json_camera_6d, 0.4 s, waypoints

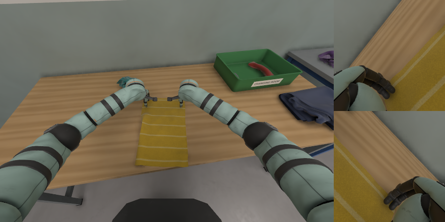R 78 -47 713, 0 63 77, 2 -77 63, 35, tips 13 15 105, 18 63 105, 3 63 105. L -114 -49 716, 0 63 77, -2 77 -63, 34, tips 12 -16 104, 18 -63 106, 3 -63 105. Base. Head 0 42. Camera 543, 0 -63 -77
{"right": {"position": [0.078, -0.047, 0.713], "rotation": [-1.000, -0.018, 0.015, 0.023, -0.773, 0.634], "gripper": 0.035, "thumb": [0.013, 0.015, 0.105], "index": [0.018, 0.063, 0.105], "middle": [0.003, 0.063, 0.105]}, "left": {"position": [-0.114, -0.049, 0.716], "rotation": [1.000, 0.021, -0.013, -0.025, 0.774, -0.633], "gripper": 0.034, "thumb": [0.012, -0.016, 0.104], "index": [0.018, -0.063, 0.106], "middle": [0.003, -0.063, 0.105]}, "base": [0.000, 0.000, 0.000], "head": [0.001, 0.735]}

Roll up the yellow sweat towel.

{"right": {"position": [0.078, -0.043, 0.718], "rotation": [-1.000, -0.018, 0.014, 0.022, -0.774, 0.633], "gripper": 0.035, "thumb": [0.013, 0.015, 0.105], "index": [0.018, 0.063, 0.105], "middle": [0.003, 0.062, 0.105]}, "left": {"position": [-0.113, -0.046, 0.721], "rotation": [1.000, 0.021, -0.014, -0.025, 0.774, -0.632], "gripper": 0.035, "thumb": [0.013, -0.016, 0.104], "index": [0.018, -0.063, 0.106], "middle": [0.003, -0.063, 0.105]}, "base": [0.000, 0.000, 0.000], "head": [0.000, 0.734]}
